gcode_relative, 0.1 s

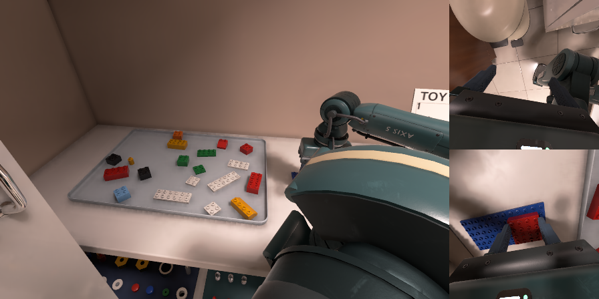R 160 -528 817, 0 0 -100, 85 52 0, 57. L 133 284 527, 0 13 -99, 13 -98 -13, 110. Base. Head -50 36. Camera 85 -64 1208, 52 -62 -58, -77 -64 0

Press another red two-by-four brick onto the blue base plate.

T1 G91 G1 X1.1 Y0.2 Z7.4 A0.0 B0.0 C0.0 S45.5
